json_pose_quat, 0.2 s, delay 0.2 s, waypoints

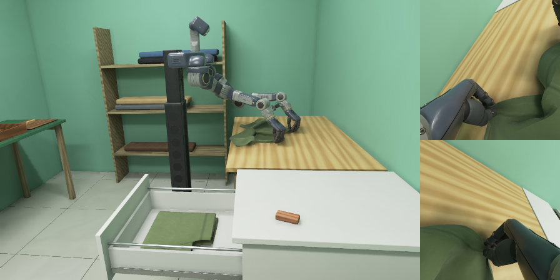R 536 -150 216, -8 5 -100, 87 -49 -9, 0, tips 15 37 125, 21 51 126, 2 47 126, -13 47 122, -27 49 110. L 653 75 215, -7 4 -100, -82 57 8, 0, tips 15 -38 124, 21 -49 125, 6 -51 126, -13 -47 122, -28 -49 109. Base. Camera 350 -1801 747, -13 94 -30, 99 12 -4
{"right": {"position": [0.536, -0.150, 0.216], "rotation": [0.040, -0.864, -0.502, 0.022], "gripper": 0.000, "thumb": [0.015, 0.037, 0.125], "index": [0.021, 0.051, 0.126], "middle": [0.002, 0.047, 0.126], "ring": [-0.013, 0.047, 0.122], "little": [-0.027, 0.049, 0.110]}, "left": {"position": [0.653, 0.075, 0.215], "rotation": [0.021, 0.464, -0.885, -0.034], "gripper": 0.000, "thumb": [0.015, -0.038, 0.124], "index": [0.021, -0.049, 0.125], "middle": [0.006, -0.051, 0.126], "ring": [-0.013, -0.047, 0.122], "little": [-0.028, -0.049, 0.109]}, "base": [0.000, 0.000, 0.000]}

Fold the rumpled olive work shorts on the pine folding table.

{"right": {"position": [0.536, -0.151, 0.233], "rotation": [0.036, -0.864, -0.502, 0.022], "thumb": [0.019, 0.070, 0.109], "index": [0.019, 0.031, 0.117], "middle": [0.005, 0.039, 0.121], "ring": [-0.013, 0.048, 0.122]}, "left": {"position": [0.653, 0.076, 0.232], "rotation": [0.021, 0.466, -0.884, -0.034], "thumb": [0.019, -0.069, 0.110], "index": [0.019, -0.032, 0.117], "middle": [0.005, -0.041, 0.120]}}
